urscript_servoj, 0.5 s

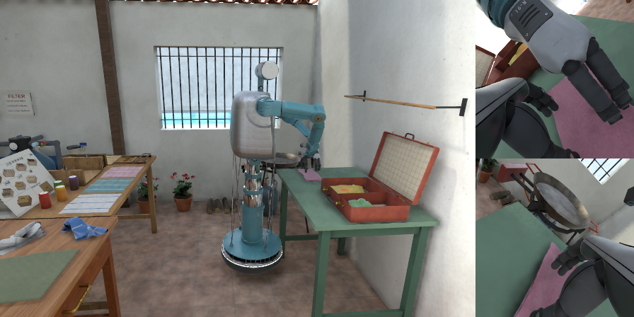R joints 91 6 -146 89 61 4 24, 371 -3 56, -1 0 -100, 4 100 0, 68, tips 15 5 124, 21 88 125, 4 88 125. L joints 71 18 -109 69 111 -30 -53, 453 16 57, 1 1 -100, -6 100 1, 68, tips 15 -5 124, 21 -88 125, 4 -88 125. Torso joints 400. Base. Camera -248 -1891 682, 7 96 -27, 100 -7 0
servoj([1.5941, 0.1112, -2.5502, 1.5569, 1.0654, 0.0643, 0.4247]) # right
rq_move(74) # right
set_thumb([0.015, 0.005, 0.124]) # right
set_index([0.021, 0.088, 0.125]) # right
set_middle([0.004, 0.088, 0.125]) # right
servoj([1.2474, 0.3112, -1.8981, 1.2051, 1.9334, -0.5299, -0.9322]) # left
rq_move(75) # left
set_thumb([0.015, -0.005, 0.124]) # left
set_index([0.021, -0.088, 0.125]) # left
set_middle([0.004, -0.088, 0.125]) # left
set_torso([0.400])
set_base([0.000, 0.000, 0.0000])

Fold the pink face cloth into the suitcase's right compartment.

servoj([1.4967, 0.0604, -2.5605, 1.4096, 0.6449, 0.1205, 0.8002]) # right
set_index([0.021, 0.089, 0.125]) # right
servoj([1.1460, 0.2334, -1.8354, 1.0345, 1.9811, -0.5786, -1.1078]) # left
set_base([0.000, 0.000, 0.0001])
